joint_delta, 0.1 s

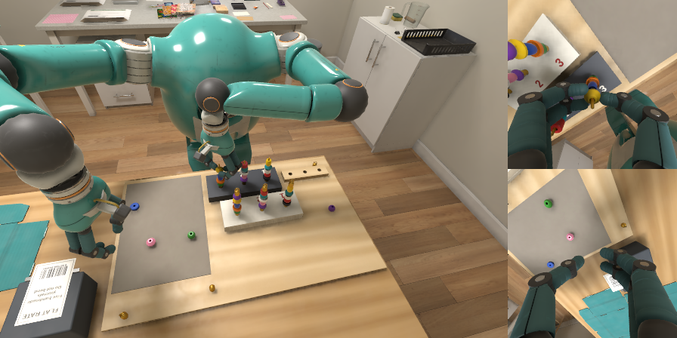R joints 125 75 -86 87 107 -93 66, 560 -282 173, 0 0 -100, 89 -46 0, 22, tips 0 -21 146, 12 19 147, -12 19 147. L joints 118 33 -70 110 -85 94 -32, 373 -47 100, 1 1 -100, -71 -71 -2, 13, tips 0 18 129, 12 -13 131, -12 -12 131. Torso joints 383. Base. Camera 840 -95 622, -65 20 -74, 24 97 5

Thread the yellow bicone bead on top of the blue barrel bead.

Rt500500500i500500500m500500500 L491499493504488493501487t500498499i500503499m500502499
